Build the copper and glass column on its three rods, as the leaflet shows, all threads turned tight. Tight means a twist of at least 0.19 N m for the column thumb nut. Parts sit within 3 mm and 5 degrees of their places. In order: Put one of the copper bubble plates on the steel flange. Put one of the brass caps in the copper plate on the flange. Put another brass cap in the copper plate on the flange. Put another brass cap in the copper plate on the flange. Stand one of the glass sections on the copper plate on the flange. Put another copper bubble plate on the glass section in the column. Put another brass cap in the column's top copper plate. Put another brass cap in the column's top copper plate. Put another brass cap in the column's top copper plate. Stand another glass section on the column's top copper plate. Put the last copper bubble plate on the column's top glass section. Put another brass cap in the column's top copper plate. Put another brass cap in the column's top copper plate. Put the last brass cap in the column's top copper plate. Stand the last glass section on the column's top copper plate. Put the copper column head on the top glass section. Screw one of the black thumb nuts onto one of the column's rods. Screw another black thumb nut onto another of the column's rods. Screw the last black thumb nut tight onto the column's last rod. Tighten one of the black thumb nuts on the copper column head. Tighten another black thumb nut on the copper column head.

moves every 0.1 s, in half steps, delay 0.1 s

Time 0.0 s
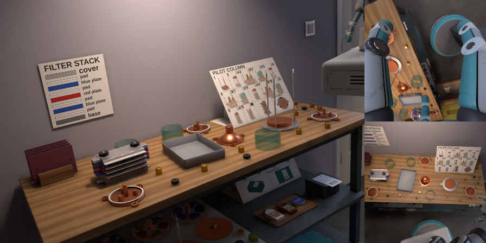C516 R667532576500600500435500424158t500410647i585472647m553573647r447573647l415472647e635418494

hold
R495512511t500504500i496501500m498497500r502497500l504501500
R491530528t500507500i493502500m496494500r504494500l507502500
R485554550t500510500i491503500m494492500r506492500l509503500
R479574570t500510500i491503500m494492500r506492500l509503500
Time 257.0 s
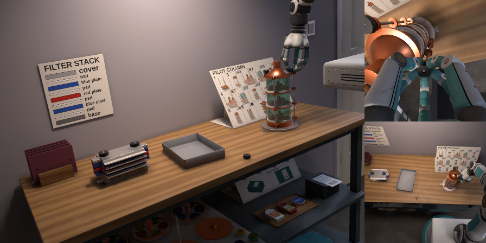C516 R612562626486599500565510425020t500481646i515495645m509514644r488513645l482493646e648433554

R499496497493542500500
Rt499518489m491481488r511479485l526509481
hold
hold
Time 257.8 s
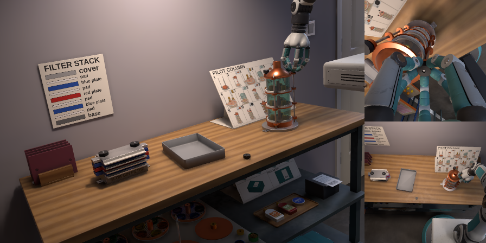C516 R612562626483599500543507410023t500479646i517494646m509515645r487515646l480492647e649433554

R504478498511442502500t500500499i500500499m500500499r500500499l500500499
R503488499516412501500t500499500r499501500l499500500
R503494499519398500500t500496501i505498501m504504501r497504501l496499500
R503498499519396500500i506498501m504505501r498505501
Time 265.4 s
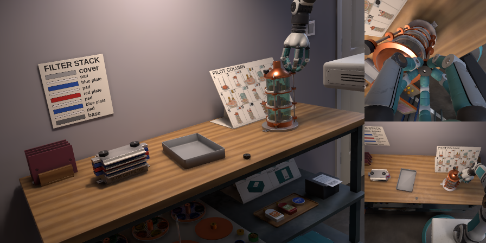C516 R611562626482598499542507410023t500480646i518495646m511516645r488515646l480492646e649433555

R506480499509448501500t500500499i501500499l500500499
R504488498516418501500t500497500i502499500m501502500r499502500l498499500
R504494498519400500500t500495501i505498501m502504501r497505501l496499501
R503496499520396499500i505498501m503504501l496500501
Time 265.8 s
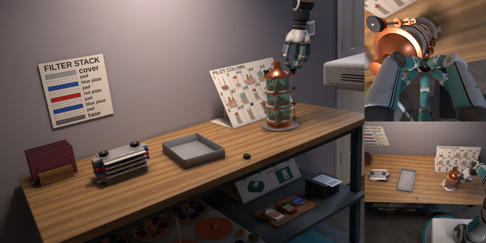C516 R612559626481598499577515438025t500479645i519495645m512516645r487516645l480492646e650432553

R501498498520396499500t500497501i504498501m502503501r498504501
R501500498519396500500l498500500
R502500497519396500500m501501501
R503498499519396500500
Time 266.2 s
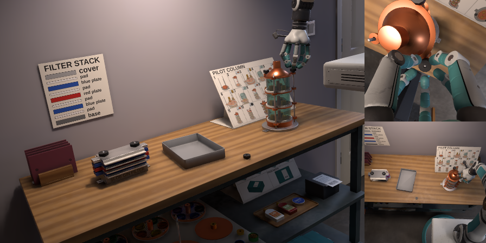C516 R612559626482598499598518513033t500475647i523493646m514519646r485520646l477492646e650432552

R501498498519396500500
R501498498519396500500
R502498497517396499500
R503498499517396499500
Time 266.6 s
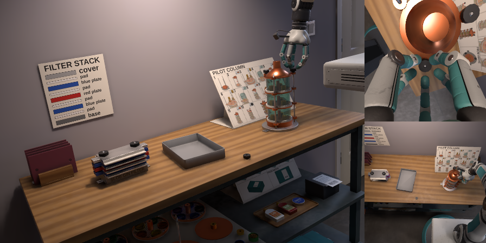C516 R612559626483598500560511579034t500475647i524493646m515520647r485520646l476492646e650432552

R503498499517396499500
R503498499519396500500
R501498498519396500500
R501498498517396499500
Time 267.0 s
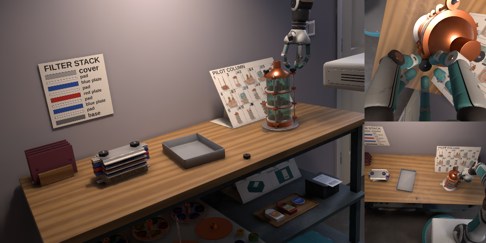C516 R612559626483599500487498599034t500475647i524493646m515520647r485520646l476492646e650432552

R501498498517396499500
R501498498517396499500
R504498498517396499500
R503498499516396501500
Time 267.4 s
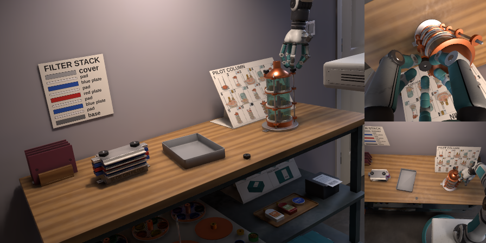C516 R612559626484599500422488561034t500475647i524493646m515520647r485520646l476492646e649432552

R503498499514396500500
R501500498516396498500
R501498498517396499500
R501498498516396501500
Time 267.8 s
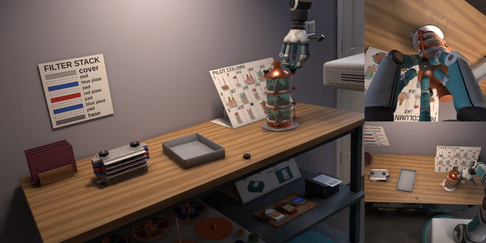C516 R611559626485599499402485487034t500475647i524493646m515520647r485520646l476492646e649432553

R503500499516396501500
R503506499516396501500
R501510498516396501500
R499514497516396501500
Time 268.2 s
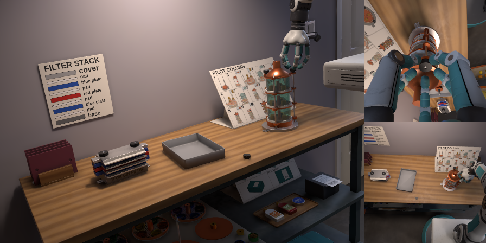C516 R611560626485599499440490421034t500475647i524493646m515520647r485520646l476492646e649433553

R499516497514408500500
R501510498507446500500
hold
hold
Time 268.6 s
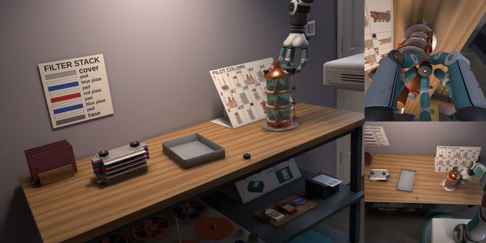C516 R611562626485599499488497401034t500475647i524493646m515520647r485520646l476492646e648434555

hold
hold
R503498499502502501500t500503500i498500500m498498500r501499500l502501500
Rt500505500i496501500m497496500r503497500l504502500
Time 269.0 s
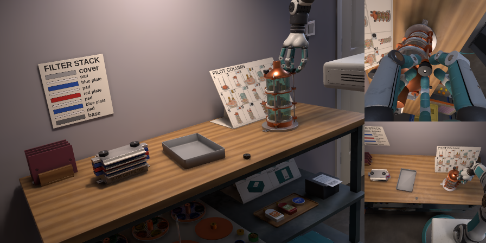C516 R611562626485599499488497401034t500475647i524493646m515520647r485520646l476492646e648433555

R502498497500504500500t500505500m497496500
R502498497498514499500t500504500i496501500m497496500r503496500l505501500
R501498498493548500500t500503499i497501499m497497498r502497499l503501499
R503498499487584501500t500509495i488504494m492489493r507490494l512504494
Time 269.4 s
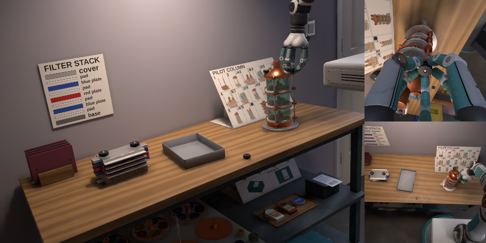C516 R611562626485599500478497402024t500480647i520493647m512516647r488517646l480494647e648433554

R503498499486602500500t500510495i487505493m491488492r508489493l513504493
R501498498484606499500t500509495i487505493m490488492r508490493l513503493
R501496498484606499500t500510495i486505492m489487491r508489492l515503492
R502496497484606499500t500511494i484505490m488486489r509488491l516503491
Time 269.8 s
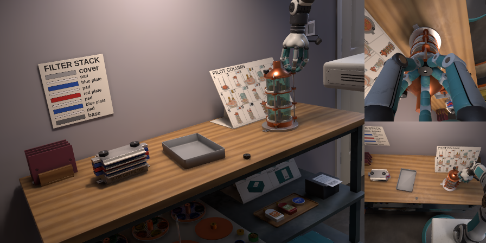C516 R611562626485599500418488444020t500482646i518494646m512515646r490515645l482495645e648433555

R502496497486606500500t500512493i482506489m487485488r509486490l517503490
R502496497484606502500
R502496497483606501500t500513493m486484487r510486490l517503490
R501496498483606501500i481506488m485483486r511485489l518503490
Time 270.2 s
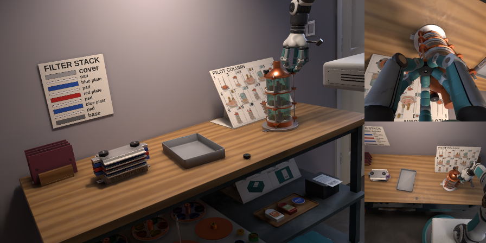C516 R611563626486599500403486520020t500483645i518494646m512515646r490515645l483496645e648433554

R501496498483606501500i480506487
R501496498484606502500t500514492l518502490
R501496498484606502500
R501496498484606502500m484483485
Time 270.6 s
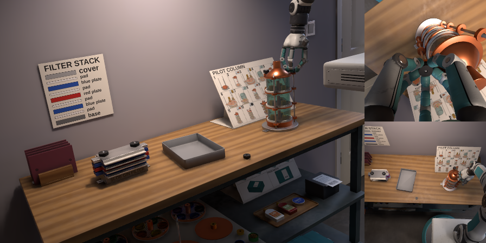C516 R611563626486599500446492584019t500482645i518494646m512514646r490514644l483496644e648433555

R501496498483606501500i479507486l518501491
R501496498483606501500
R501496498484606502500
R501496498484606502500i478507486r510487492
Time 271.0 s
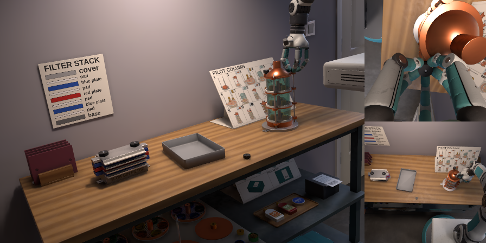C516 R611563626486599500522503598019t500482646i519494646m511514646r490513643l483495644e648433555

R501496498484606502500
R501496498484606502500
R499496497484606502500m485485487r510489492
R499496497484606502500i479506487m486486488r510490493l517502491
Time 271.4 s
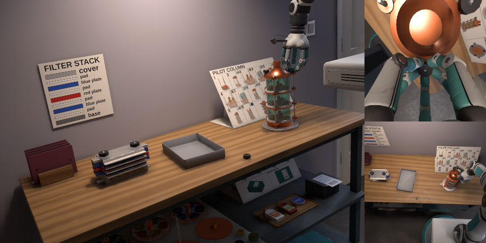C516 R611563626486599499584512553019t500481646i518494646m511513645r490513644l483494645e648434555

R501496498484606502500
R501496498486606500500
R500496500486606500500i480505488m487487490r510491494
R500496500486606503500
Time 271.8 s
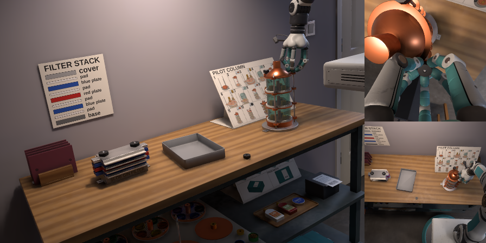C516 R611563626486599499596513476019t500481646i518494646m510513645r489513644l482494645e648434555

R500496500486606503500
R500496500486606500500t500514492i482504488m489488491r510491493l517502490
R500496500487586501500i482504489r510492493
R500496500494544501500
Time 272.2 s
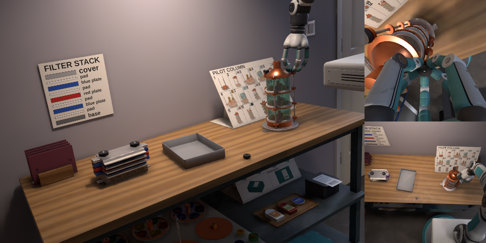C516 R611563626486599499552507415019t500481646i518495645m510514645r489513645l482494646e648434555

Rr511491493
R500496500502502501500
hold
hold
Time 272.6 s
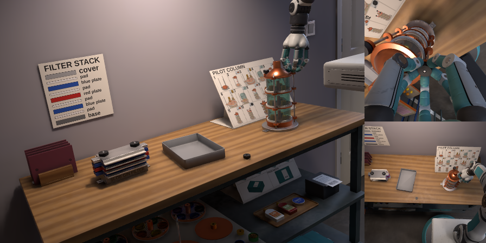C516 R611563626486599500541506409019t500481646i518495645m510514645r489514645l482494646e648433555

R503494499500498507500t500508496i490502495m494493496r506495497l510501495
R504492500501496510500t500501500i499500500m499499500r501499500l501500500
R504484500502488508500t500499500i501500500m500501500r500501500l499500500
R506478499507472504500
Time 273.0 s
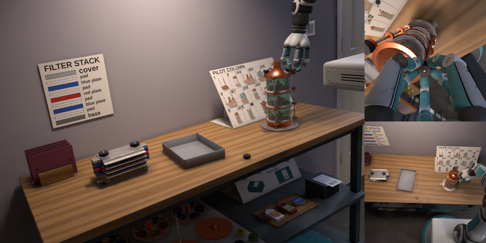C516 R611562626482598499543507410022t500480647i519494646m511515646r488515646l481494647e649433555

R506480499512442500500t500499499i500500499m500500499r500500499l500500499
R504488498517412499500t500498500i501499500m501500499r499501499l499499500
R503494499519398500500t500495500i505498500m503504500r497504500l496498500
R504498498519396500500i504498501m504504501r498504501l496499500
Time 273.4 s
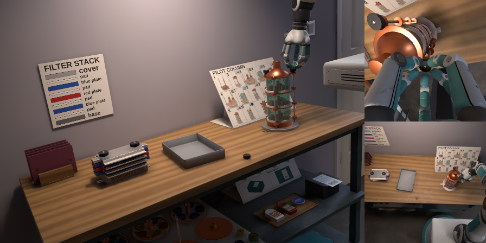C516 R612559626481598500580515442024t500479646i519494645m511515645r487515645l480493646e650432552

R503500499519396500500i503499501m503504501r498504501
R501500498519396500500i502499501m502503501r499503501
R501498498519396500500l499500501
R502498497519396500500r500501501
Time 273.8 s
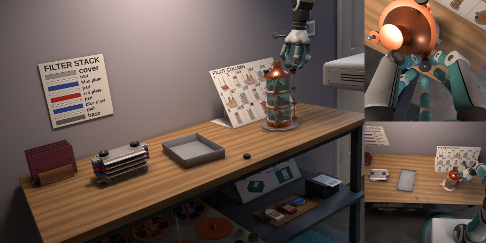C516 R612559626482598499597518517033t500475646i523493646m515520646r485520646l477493646e650432553

R501498498519398500500
R501498498519398500500
R503498499519396500500
R503498499517396499500
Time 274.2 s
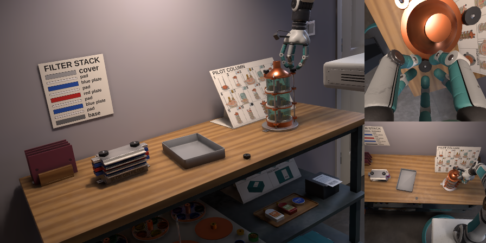C516 R612559626482598500557511581034t500475646i524492646m515520646r485521647l476492647e650432552

R501498498517396499500
R501498498517396499500
R502498497519396500500
R503498499519396500500
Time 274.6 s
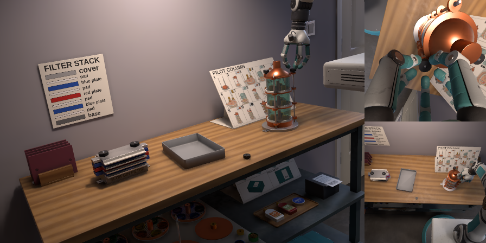C516 R612559626484599499484498599034t500475646i524492646m515520646r485521647l476492647e649432553

R503498499517396499500
R501498498517396499500
R501498498517396499500
R503498499517396499500
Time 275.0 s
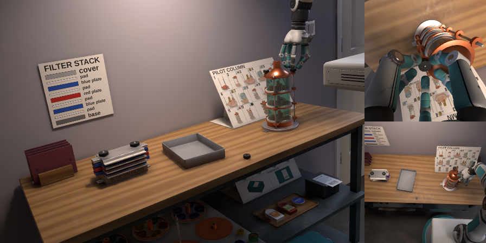C516 R611559626484599500420487558034t500475646i524492646m515520646r485521647l476492647e649432553

R503498499517396499500
R502498497514396500500
R502498497514396500500
R503500499517396499500
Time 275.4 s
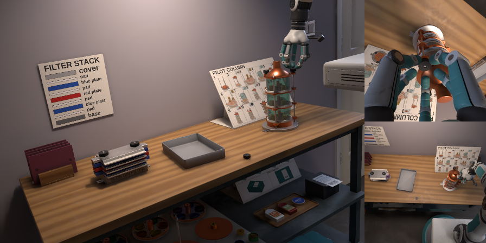C516 R611559626485599499402485484034t500475646i524492646m515520646r485521647l476492647e649432553

R503502499517396499500
R501506498516396501500
R499510497516396501500
R499516497516396501500
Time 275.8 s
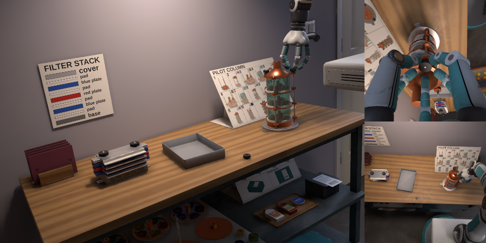C516 R611560626485599500442491419034t500475646i524492646m515520646r485521647l476492647e649433553

R500514500512414500500
R501508498507454500500
hold
Rl499500500
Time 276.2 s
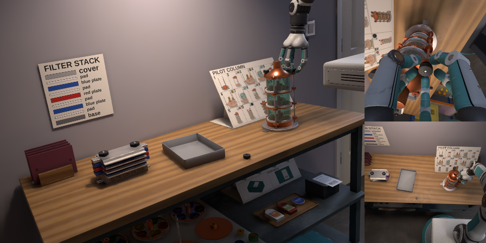C516 R611563626485599500488498401034t500475646i524492646m515520646r485521647l477492647e648433555

R503498499
Rt500501501i499500501m499499501r501498500l503501500
Rt500504501i496501501m498497501r503496500l505501500
R503498499497504501500t500505500m497496500r503496500
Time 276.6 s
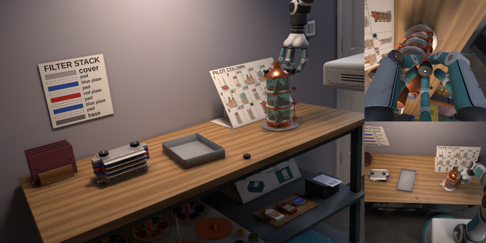C516 R611563626485599500488498401033t500476647i524492647m515520647r486520647l477493647e648433555

R503498499497506501500t500505500i495502500m497495500r503496500l504501500
R501498498497518501500t500505498i493502497m496494497r504494497l507502497
R502498497493556500500t500510495i486505492m492488493r508488492l514505492
R502498497488590500500t500512493i483506489m490487490r510486490l516505490
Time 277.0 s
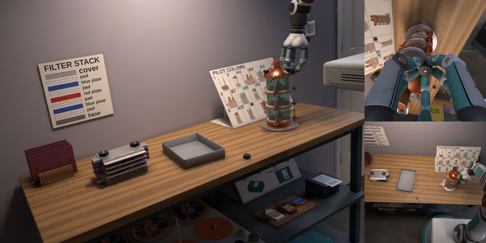C516 R611563626485599499476496403023t500481647i519493647m512515646r489516646l483494646e648434555

R502496497484602499500t500510495i486506492m491490493r508488493l513504493
R502496497484604499500t500510495i486507492m491489492r508488492l514503493
R502496497484606499500t500510494i486507491m490489492r509487491l515503492
R502496497486606500500
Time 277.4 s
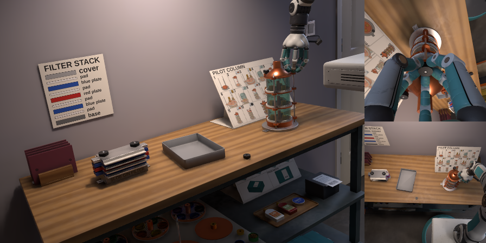C516 R611563626486599500416488447021t500482646i518493646m511515646r489515646l483495645e648433555

R502496497483606501500
R502496497483606501500t500511494i484508490m489487490r510486490
R499496497483606501500t500512494i482509489m487485488r511484489l518503490
R499496497483606501500t500513493i481509488m487484487r511483488
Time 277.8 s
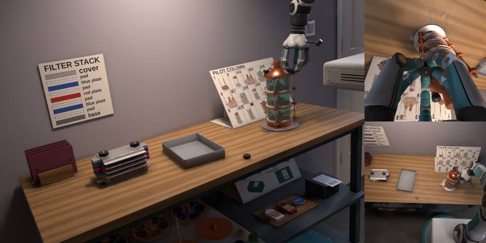C516 R611563626486599500404486523020t500482645i518493646m512515646r490515646l484496645e648433555

R499496497483606501500
R499496497483606501500r511484489
R499496497484606502500i481510487r511485489l517502491
R499496497484606502500
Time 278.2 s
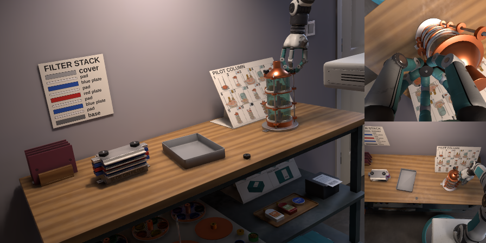C516 R611563626486599500449493586020t500482645i518493646m512515646r490514645l484495644e648434555

R499494497484606502500
R498494499483606501500
R498496499484606502500t500513493m486485488r510486491l516502492
R498496499484606502500
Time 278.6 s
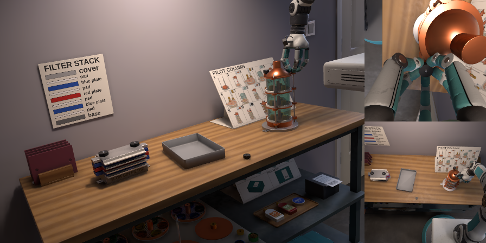C516 R611563626486599499525504597020t500482646i518493646m512514646r490514644l485495644e648434555

R498494499484606502500
R498496499484606502500t500513493i482511487m487486489r510488492l515502492
R500496500484606502500i483511488m487487490r510489493l515502493
R500496500484606502500t500513493m488488490r509490493l514502493
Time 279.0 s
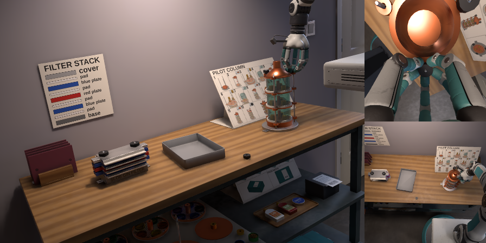C516 R611563626486599499586512549020t500481646i518493646m511514645r489514644l484494645e648434555

R500496500484606502500i484510489m489488491r509490494l514502493
R500496500486606500500t500512493m490489492r509491494
R500496500486606500500i485509490l513502493
R500496500486606500500t500510494i488508492m492491494r508493495l511501494
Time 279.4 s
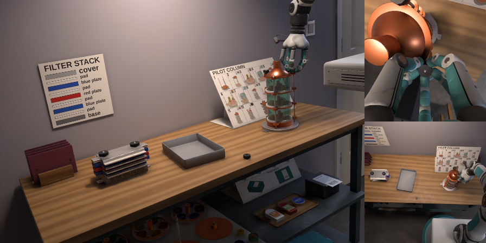C516 R611563626486599499595513473020t500481646i518494646m510515645r489514645l484493646e648434555

R501496498486606500500
R501496498486606500500t500511494i487508492r509491495l513502494
R501496498490578501500m492489493r510491494l514503493
R501496498496536502500t500512493i486508491r510490493l514503492
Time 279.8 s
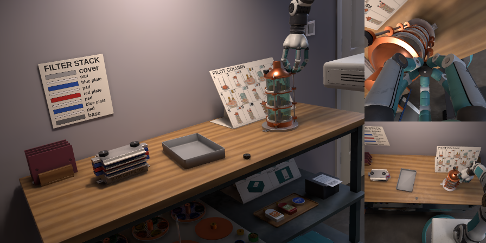C516 R611563626486599499549506413021t500481646i518494646m510515645r488515646l483493646e648434555

Ri487507492m493489493
hold
R501496498500500500500
hold
R503496499501500503500t500508496i491505495m495492496r507493496l509502495
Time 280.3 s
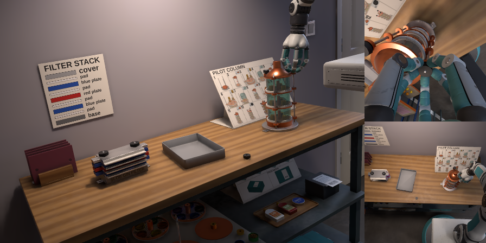C516 R611563626486599499542506409021t500481646i518494646m510515645r488515646l484494646e648434555

R504494498501500510500t500502499i497501499m498498499r502498499l503501499
R506492499501498513500t500499500i501500500m500501500r500501500l500499500
R506484499503488509500l499500500
R506478499507470504500t500500499i501500499m500500499r500500499l500500499
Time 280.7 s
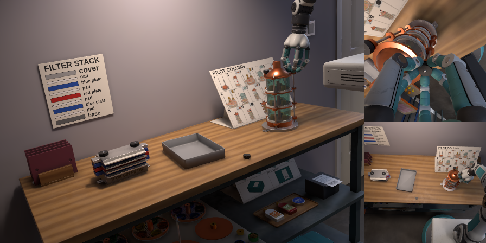C516 R611563626481598500542508410023t500480647i519494646m511516646r488516646l482493647e649433555

R506482499512436500500t500499499m501500499r499500499l500500499
R506490499518406498500t500496500i503499500m503503500r498503500l496499500
R503496499521394497500t500495501i504499501m503504501r498504501l494499500
R501496498523392498500i504499501m503503502
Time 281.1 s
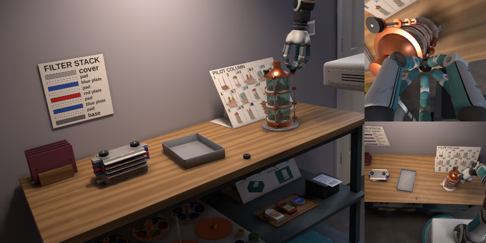C516 R612559626480598499576515437026t500478646i520494645m511517645r487517646l481493646e650432553

R501498498520390499500
R501498498520390499500r499501500
R501500498520390499500r499501500
R501498498520390499500
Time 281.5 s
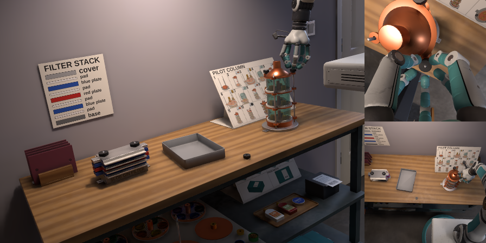C516 R612559626482598499597518514033t500475647i523493646m514520647r486520646l476492646e650432553

R501502498518392498500
R501506498517394499500
R501510498516396501500
R501514498518396502500
